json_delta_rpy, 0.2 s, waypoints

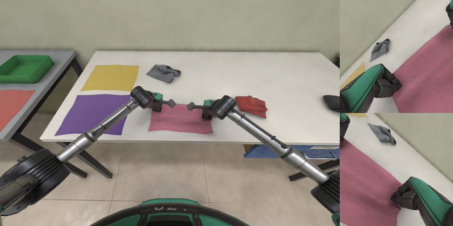R 501 -169 815, -1 -1 -100, 100 -9 -1, 0, tips 14 52 123, 22 49 125, 4 49 125, -13 47 122, -28 49 109. L 542 58 816, 1 0 -100, -97 23 -1, 0, tips 13 -49 123, 21 -49 125, 2 -47 124, -12 -47 122, -28 -49 109. Base. Head 0 49. Camera 103 0 1360, 61 0 -79, 0 -100 0

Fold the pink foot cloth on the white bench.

{"right": {"position": {"x": 0.1, "y": 0.0, "z": 1.7}, "rotation": {"roll": 0.1, "pitch": -0.1, "yaw": 0.1}, "thumb": {"thumb_x": 5.8, "thumb_y": 28.4, "thumb_z": -16.4}, "index": {"index_x": -3.3, "index_y": -18.5, "index_z": -9.2}, "middle": {"middle_x": 0.4, "middle_y": -8.2, "middle_z": -4.8}, "ring": {"ring_x": -0.5, "ring_y": 2.5, "ring_z": 0.5}, "little": {"little_x": -0.5, "little_y": 2.5, "little_z": 0.5}}, "left": {"position": {"x": 0.1, "y": 0.0, "z": 1.7}, "thumb": {"thumb_x": 6.6, "thumb_y": -28.4, "thumb_z": -16.8}, "index": {"index_x": -2.5, "index_y": 18.9, "index_z": -9.4}, "middle": {"middle_x": 2.3, "middle_y": 5.9, "middle_z": -4.0}, "ring": {"ring_x": -0.5, "ring_y": -2.0, "ring_z": 0.5}, "little": {"little_x": -0.5, "little_y": -2.0, "little_z": 0.5}}, "base": {"forward": -0.1, "left": 0.0, "turn_left": 0.0}}
